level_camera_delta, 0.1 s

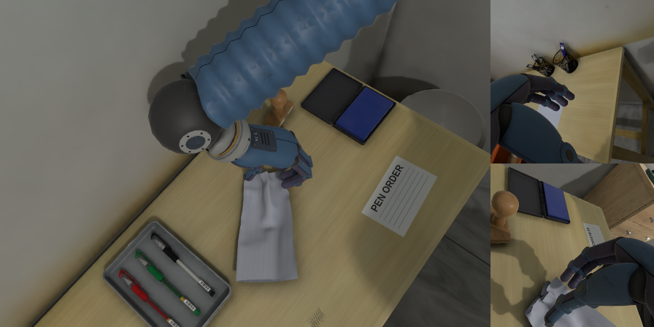R -25 615 277, -7 100 -1, 99 7 11, 42, tips 15 13 144, 23 70 142, 6 70 142, -11 71 138. L -306 430 -396, 0 100 0, 100 0 8, 116, tips 15 27 139, 23 -111 142, 6 -111 142, -10 -112 137. Camera 670, -9 90 43, 100 10 0

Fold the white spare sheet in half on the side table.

R499501500500501500497t500502500i500498500m500499500r500497500 L500500500500500500500
